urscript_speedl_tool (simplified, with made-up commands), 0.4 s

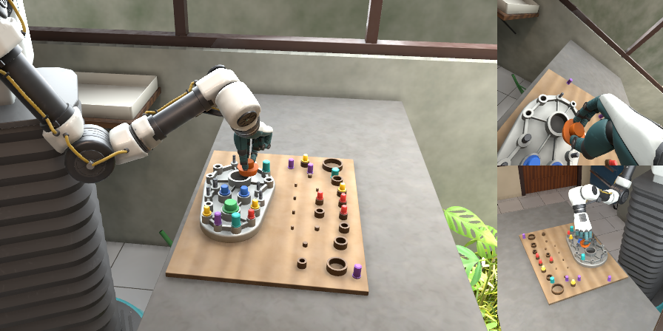R 0 576 1012, 2 100 5, 28 -5 96, 20, tips 15 29 124, 24 63 126, 7 64 126, -10 42 57, -22 41 51. Base. Camera 687, 0 50 86, 100 0 0

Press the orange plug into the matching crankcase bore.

speedl(in_tool([0.040, 0.028, 0.044, 0.00, 0.00, -0.18]), a=5)
rq_move(242)
set_thumb([0.000, 0.000, 0.000])
set_index([0.000, 0.000, 0.000])
set_middle([0.000, 0.000, 0.000])
set_ring([0.000, 0.000, 0.000])
set_little([0.000, 0.000, 0.000])
set_base([0.000, 0.000, 0.000])
